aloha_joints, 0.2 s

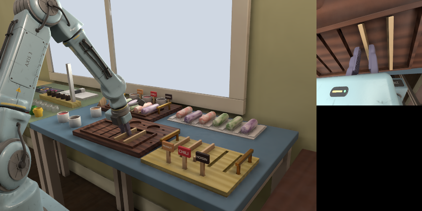R joints -30 30 -26 122 29 21 150, 523 77 35, 26 1 -97, 5 -100 0, 20. Torso joints 486. Base. Camera -89 -628 415, 72 63 -29, 65 -76 -5
[-0.531, 0.519, -0.446, 2.126, 0.501, 0.375, 2.620, 0.28, 0.486, 0.000, 0.000, 0.000]

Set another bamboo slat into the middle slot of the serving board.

[-0.557, 0.501, -0.482, 2.116, 0.469, 0.414, 2.629, 0.28, 0.486, 0.000, 0.000, 0.000]
